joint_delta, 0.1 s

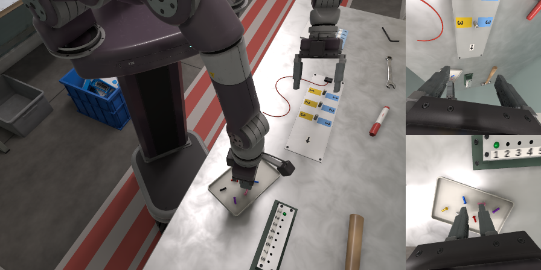R joints -33 62 9 87 14 16 154, 438 74 47, 5 12 -99, 71 -70 -5, 24. L joints 59 7 64 99 -97 -39 -20, 319 348 152, 56 -29 -78, 77 54 35, 94. Torso joints 791. Camera 674 -161 691, -52 25 -82, 44 90 -1

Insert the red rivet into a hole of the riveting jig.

R479532479478369562595500
